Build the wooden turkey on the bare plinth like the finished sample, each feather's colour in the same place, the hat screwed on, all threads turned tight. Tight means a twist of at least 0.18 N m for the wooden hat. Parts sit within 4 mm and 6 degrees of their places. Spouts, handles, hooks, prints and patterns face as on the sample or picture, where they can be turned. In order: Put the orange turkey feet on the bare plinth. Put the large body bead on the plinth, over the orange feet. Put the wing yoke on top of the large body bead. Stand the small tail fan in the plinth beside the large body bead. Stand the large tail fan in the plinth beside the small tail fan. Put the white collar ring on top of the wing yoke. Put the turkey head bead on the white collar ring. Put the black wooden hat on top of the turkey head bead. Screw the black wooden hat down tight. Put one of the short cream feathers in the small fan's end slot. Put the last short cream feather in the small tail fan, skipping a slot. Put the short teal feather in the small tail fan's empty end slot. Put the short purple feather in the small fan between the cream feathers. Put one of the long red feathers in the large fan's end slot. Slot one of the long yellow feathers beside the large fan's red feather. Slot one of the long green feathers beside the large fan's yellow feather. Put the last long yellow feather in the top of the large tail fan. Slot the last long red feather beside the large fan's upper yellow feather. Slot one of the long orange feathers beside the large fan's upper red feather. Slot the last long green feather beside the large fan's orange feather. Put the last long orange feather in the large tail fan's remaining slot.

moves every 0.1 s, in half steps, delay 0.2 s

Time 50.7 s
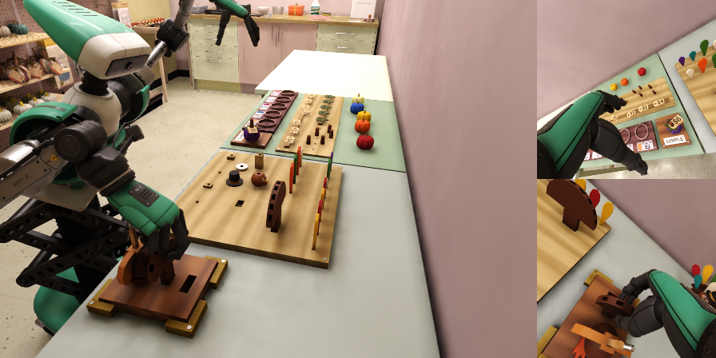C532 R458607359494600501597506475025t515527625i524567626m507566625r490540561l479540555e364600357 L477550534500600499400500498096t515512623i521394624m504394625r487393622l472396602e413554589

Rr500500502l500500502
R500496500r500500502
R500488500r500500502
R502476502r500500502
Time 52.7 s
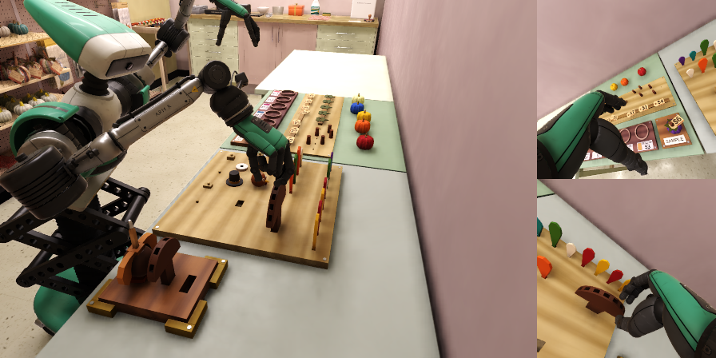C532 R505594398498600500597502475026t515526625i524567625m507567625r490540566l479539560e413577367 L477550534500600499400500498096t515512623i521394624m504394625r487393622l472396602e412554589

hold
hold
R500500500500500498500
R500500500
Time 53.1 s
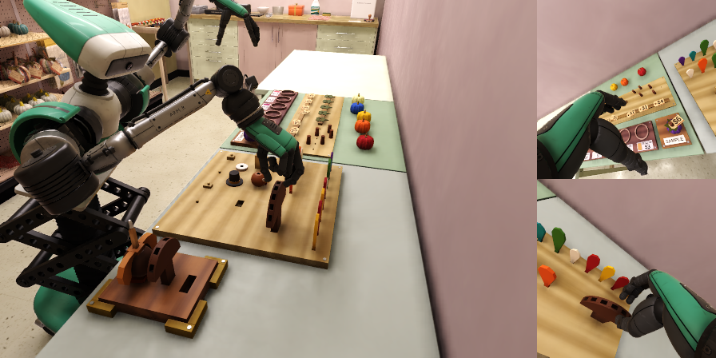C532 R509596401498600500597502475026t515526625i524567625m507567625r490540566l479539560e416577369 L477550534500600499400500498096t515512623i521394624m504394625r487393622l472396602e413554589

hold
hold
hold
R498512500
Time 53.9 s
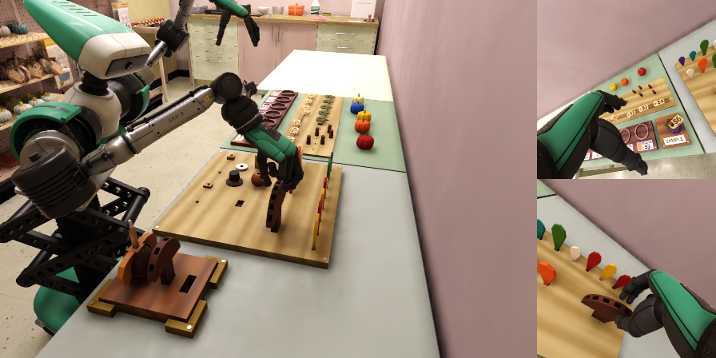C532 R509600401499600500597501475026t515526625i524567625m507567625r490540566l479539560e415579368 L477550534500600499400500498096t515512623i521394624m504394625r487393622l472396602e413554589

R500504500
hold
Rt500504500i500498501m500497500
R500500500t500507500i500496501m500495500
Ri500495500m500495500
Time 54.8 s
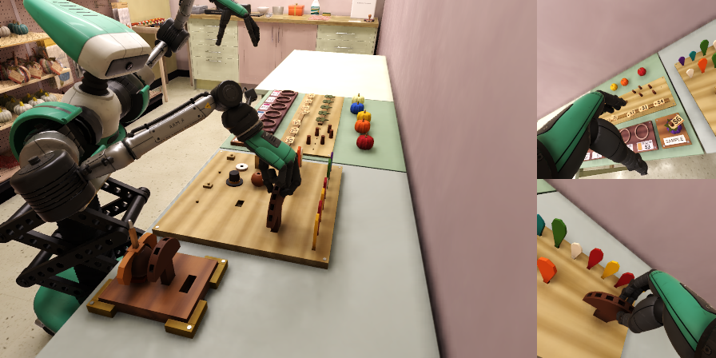C532 R509603401499600500597501475013t515533625i524561626m507561626r490540566l479539560e414580367 L477550534500600499400500498096t515512623i521394624m504394625r487393622l472396602e413554589

Rt501513495i498495497m499496497r500500498l500500498
Rt502520493i498493496m499494496r500500497
Rt502520493i498491496m499492496l501500497
Rt502518494r500500497
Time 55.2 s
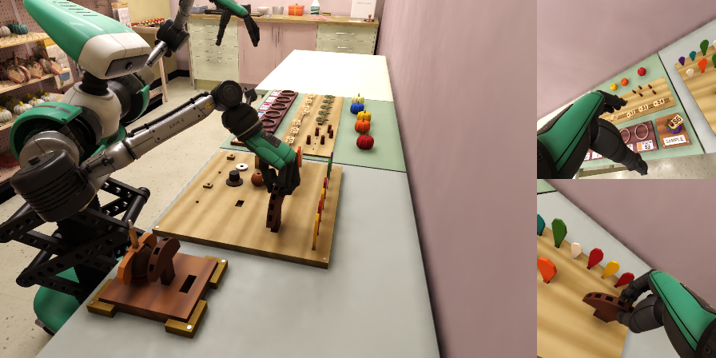C532 R509603401499600500597501475011t515534625i524559626m506560625r490540565l478539559e414580367 L477550534500600499400500498096t515512623i521394624m504394625r487393622l472396602e413554589

Rr500500497l501501498
R498500500l501500498
Rr500500497l500500498
hold
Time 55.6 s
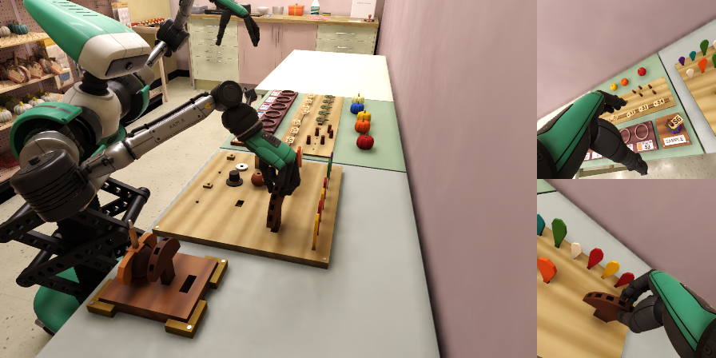C532 R509603401499600500597501475010t514535624i524559625m506560625r490540561l479540556e414580367 L477550534500600499400500498096t515512623i521394624m504394625r487393622l472396602e413554589

Rr500500497l500500498
hold
R500496500r499501498l500501498
R500490500
R498474500
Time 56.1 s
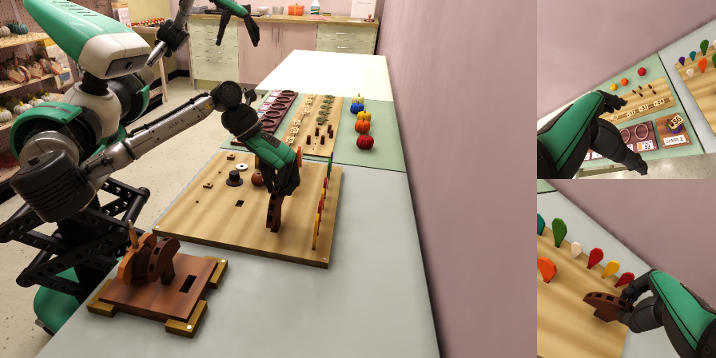C532 R508603401499600500597501475010t514535624i524559625m506560625r491540558l479540553e414580367 L477550534500600499400500498096t515512623i521394624m504394625r487393622l472396602e413554589

R494462496r500501499l500501499
R478462478
R457470456
R437480435r500502499
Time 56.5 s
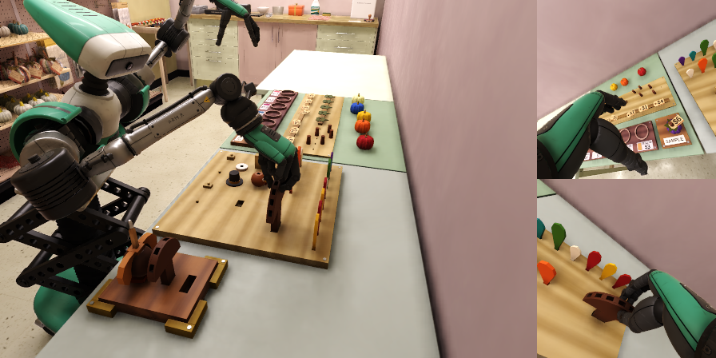C532 R508598401499600500597501475010t514534624i524559625m506560625r490541557l478541552e415579367 L477550534500600499400500498096t515512623i521394624m504394625r487393622l472396602e413554589

R426488424500500498500
R420494419
R418494419
R420494419500500500500
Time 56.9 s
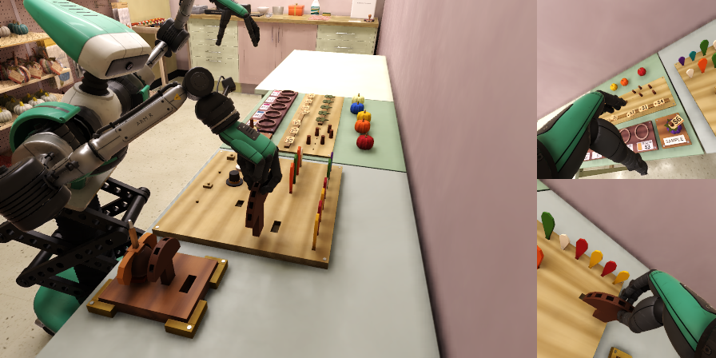C532 R496594388500600500597500475010t514534624i524559625m506560625r490543556l478542551e403582361 L477550534500600499400500498096t515512623i521394624m504394625r487393622l472396602e413554589

R420492419
R420492419500500500500
R426496424
R443502441500498500500
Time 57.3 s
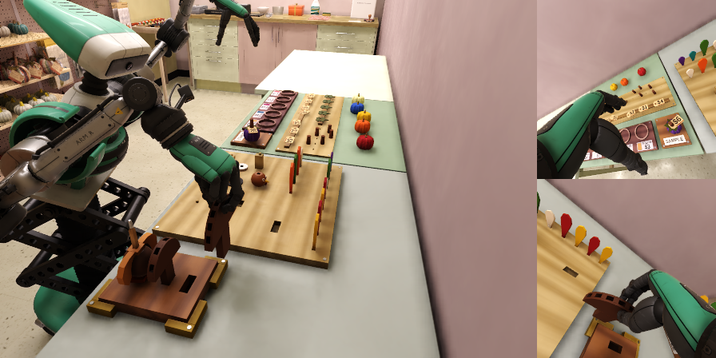C532 R479593371501600500597499475010t514534624i524559625m506560625r490543556l478542551e386588356 L477550534500600499400500498096t515512623i521394624m504394625r487393622l472396602e413554589

R463510463e468520499
R483514483500500500500e484516499
R496516496
hold
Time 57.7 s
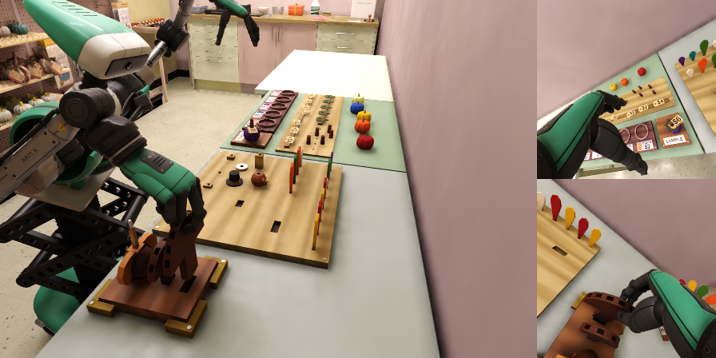C532 R467593358502600500597498476010t514534624i524559625m506560625r490543556l478542551e374594355 L477550534500600499400500498096t515512623i521394624m504394625r487393622l472396602e413554588

hold
hold
hold
R502502498
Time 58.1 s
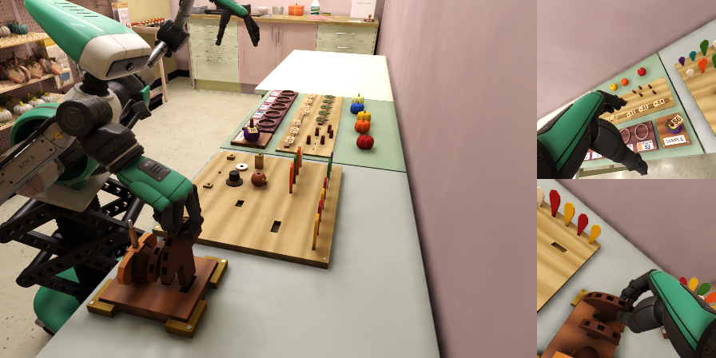C532 R466595358502600500597498475010t514534624i524559625m506560625r490543556l478542551e373595355 L477550534500600499400500498096t515512623i521394624m504394625r487393622l472396602e413554588

R502506494498502502500
R502508494
R502506494
R500506496500500502500
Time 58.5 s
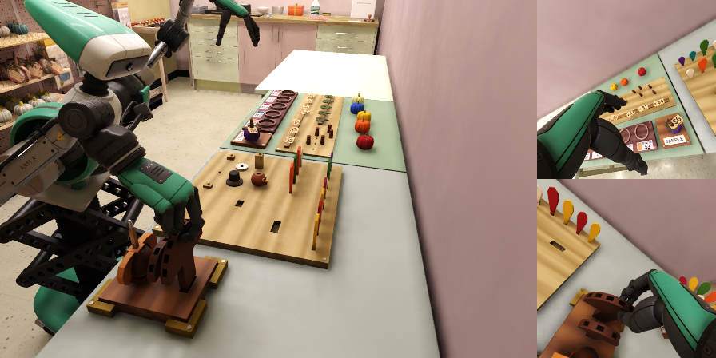C532 R467596357501600499597499474010t514534624i524559625m506560625r490543556l478542551e373595355 L477550534500600499400500498096t515512623i521394624m504394625r487393622l472396602e413555588

R500506498
hold
R500504500
hold
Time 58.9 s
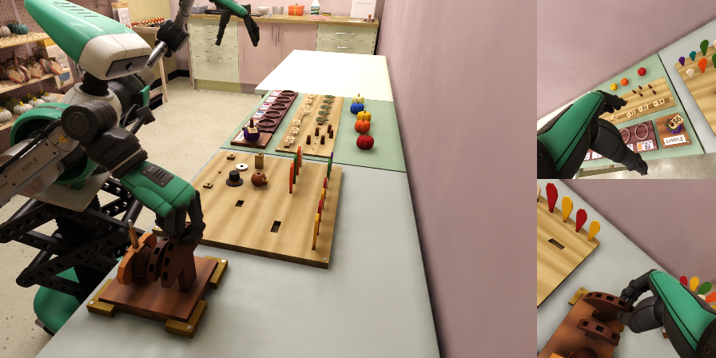C532 R467597356500600499597499474010t514534624i524559625m506560625r490543556l478542551e373595355 L477550534500600499400500498096t515512623i521394624m504394625r487393622l472396602e413554588

hold
R500506500
R500508500
R500512500
R500514500
R500518498
R500522498
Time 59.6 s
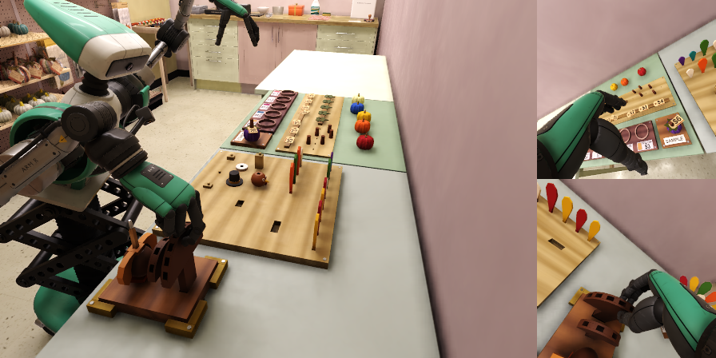C532 R467597356501600499597499474010t514534624i523559625m506559625r490543556l478542551e373595355 L477550535500600499400500498096t515512623i521394624m504394625r487393622l472396602e413554588

R502522500500500502500
R502520500
hold
R500516498
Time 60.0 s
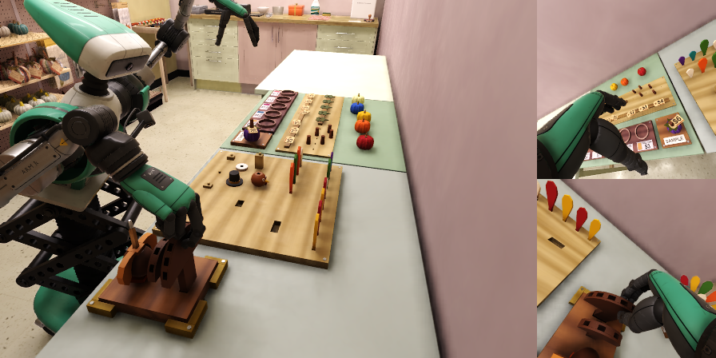C532 R467599357501600499597499474010t514534624i523559625m506559625r490543556l478542551e372595356 L477550535500600499400500498096t515512623i521394624m504394625r487393622l472396602e413555588

hold
R500514500500500502500
hold
hold
R502516498t503524490i498489496m500490496
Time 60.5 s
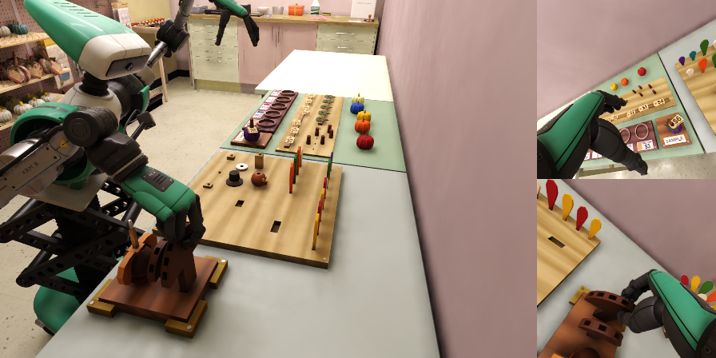C532 R467600357501600498597499474010t514534624i523559625m506559625r490543556l478542551e371595356 L477550535500600499400500498096t515512623i521394624m504394625r487393622l472396602e413555588

R502518498t503526489
R500522498
R502502498500500500500i498488496m499489496
R502500498500500502500
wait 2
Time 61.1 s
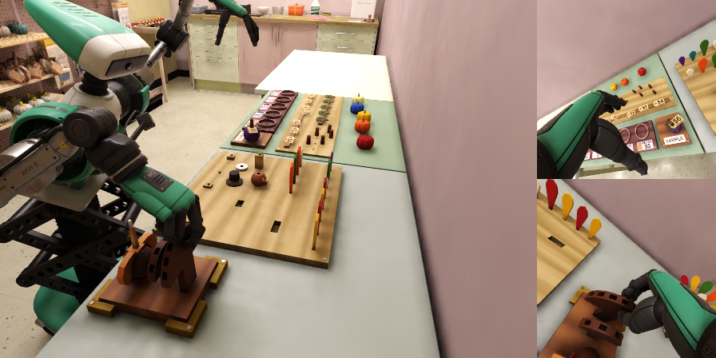C532 R467600357501600498597498474009t514535624i523559625m507560625r490543556l478542551e371595356 L477550535500600499400500498096t515512623i521394624m504394625r487393622l472396602e413555588

hold
Rt504525490i498486495m499488494
hold
R500502500
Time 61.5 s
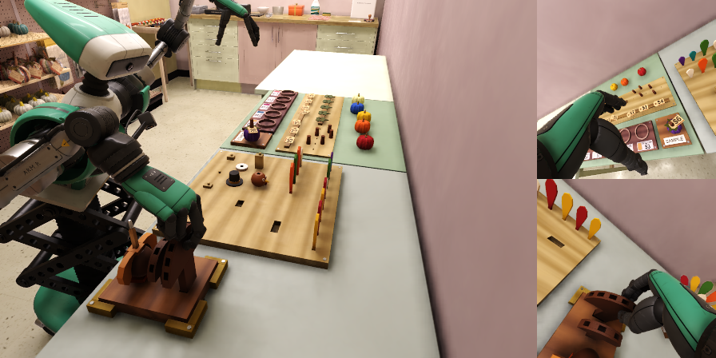C532 R467599356501600498597499474009t514535624i523559625m506560625r490543556l478542551e372595356 L477550534500600499400500498096t515512623i521394624m504394625r487393622l472396602e413554588

R500498500
hold
R498500500498502500500
R498502502
R498506502
